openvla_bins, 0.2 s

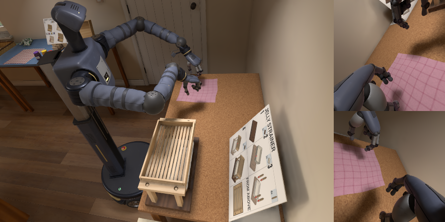R 152 -120 1212, 19 75 63, 86 -43 25, 48, tips 15 16 124, 24 78 125, 6 78 125, -10 40 67, -22 39 59. L 190 -260 1395, 18 67 72, -71 -41 57, 48, tips 15 -16 124, 24 -78 126, 7 -78 125, -10 -40 66, -22 -39 60. Base. Camera 917, -16 -71 -68

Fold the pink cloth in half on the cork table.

136 118 166 140 146 148 127 128 128 128 128 128 128 128 128 128 128 128 128 128 128 128 145 123 161 119 119 122 127 128 128 128 128 128 128 128 128 128 128 128 128 128 128 128 128 128 128
